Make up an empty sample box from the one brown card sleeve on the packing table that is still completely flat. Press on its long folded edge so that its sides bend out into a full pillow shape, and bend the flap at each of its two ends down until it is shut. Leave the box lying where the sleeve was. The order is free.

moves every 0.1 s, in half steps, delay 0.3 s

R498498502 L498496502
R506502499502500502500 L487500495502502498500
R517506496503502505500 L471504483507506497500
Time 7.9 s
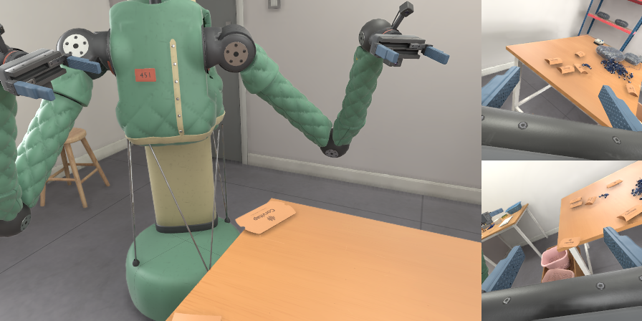C523 R423523411593516466463523410110e325625463 L598524447513517402401492486110e586617572

R535514491508502510500 L448512468513512497500
R550522486511504515500 L426520453519518496500
R561528485512504519500 L412526446522522495500
R565528485512504521460 L402528444522524495478e558434478
R565528485514506521460 L401530446521524496500e559430474
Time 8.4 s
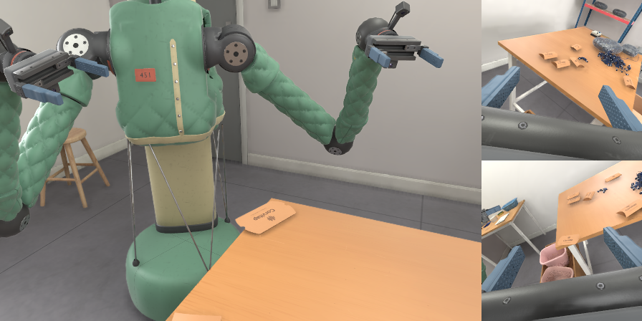C523 R428525410591522465460525412110e326624460 L591526442508523403401495491110e589614571

R565530484514506519460 L399530445521526496500
R565532484514506519460e551478456 L401532446519528496500
R563532483514504519460e552476458 L403534446519528496500
R563532485514504521460e552474458 L403536448519528496500
R563532485512506521472 L400536450520530494500
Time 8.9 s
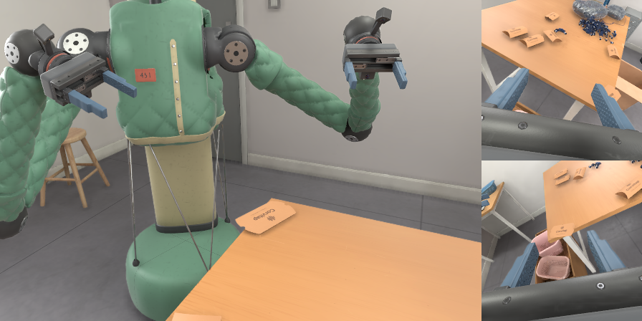C523 R446534405584541465452527417058e334616448 L567534427489541410401498511088e603598565

R554530487510506519500 L413534456516526493500
R545524491509504514500 L430528466513522495500
R534520493508504512500 L442524473511520496500e531418460
R534518495508504510500 L446524476509518496500e522434456
R532520493508504512500 L450526475510516494500e498498434
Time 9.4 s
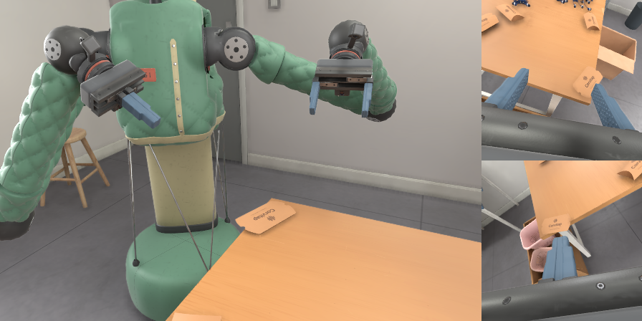C523 R461543401574559467443527422000e346610438 L544544414472556422406500533088e617574552

R533520491508502512500 L448528474511518494500e470566412
R533522491508502512500 L448528474511518494500e460584409
R539526492510504512500 L439538470512520490500e460564403
R547536490511506517500e535480479 L428552466518524485500e458550393
R550544486510506519500e517458467 L426566463522528482500
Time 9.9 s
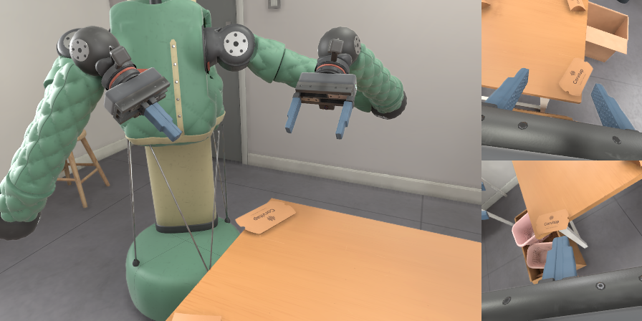C523 R471548398566568470439526426000e354606433 L531552407463564433412499548088e619568538

R548552486512506521500e515458468 L430576464525528481500
R539552488512508519500e523472478 L441580471523526480500
R534550493511506517500e513468478 L453580480523524480500
R519542496507504514500e495468478 L472566490520518482500
R509528498504504509500e495478487 L485546495515512487500
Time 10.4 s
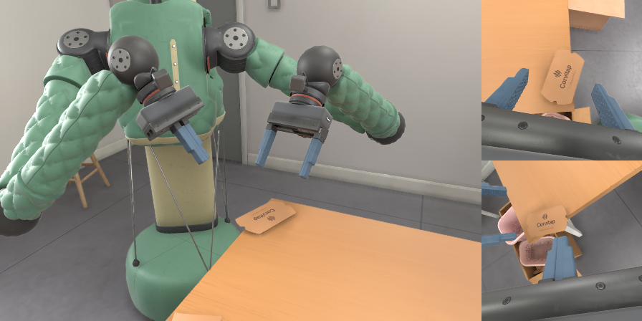C523 R483560395553581474431523431000e360599427 L514569398461580454425501566088e608580512

R502516500503502505500 L494524499508506492500
R502504502 L498508502
hold
hold
hold
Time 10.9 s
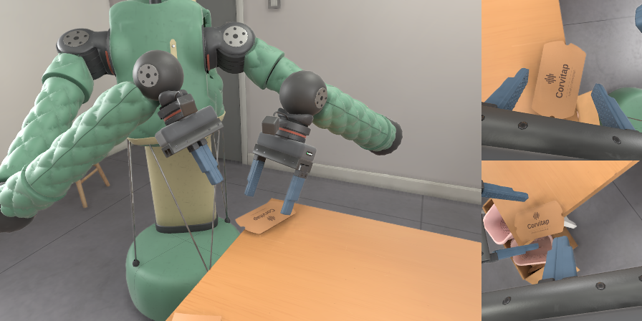C523 R487569393544587477427520435000e362593423 L509582395466589470434500575088e601584500

hold
R498496502
R497494503 L497492503
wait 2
R498496502
hold
L500496502500500500487
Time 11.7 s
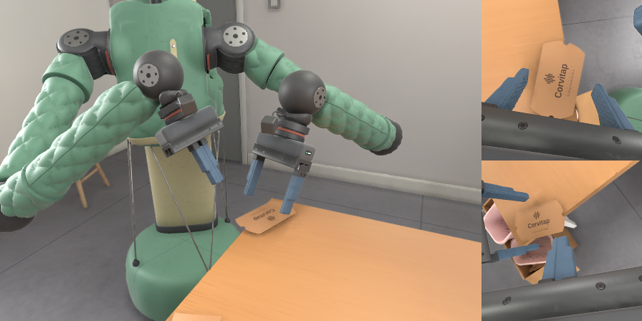C523 R487569394544587477427520435000e362593423 L509582396466589470433500575088e601584499

L502500502
L503502503
L503506503
L503504503
L501506504
L503506505
L501506504
